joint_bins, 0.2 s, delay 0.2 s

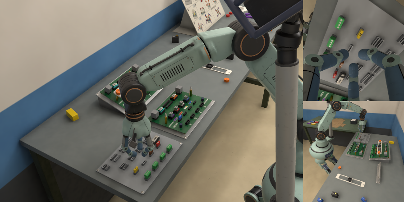R joints -58 25 83 -11 67 46, 287 450 78, 0 -1 -100, 96 28 0, 20, tips 0 -18 146, 16 9 146, -16 9 146. Torso joints 154. Base. Camera -335 869 820, 64 -50 -59, -64 -76 -6

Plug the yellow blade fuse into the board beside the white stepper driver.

127 131 127 128 127 129 37 128 128 128 128 128 128 128 128 128 128 128 128 128
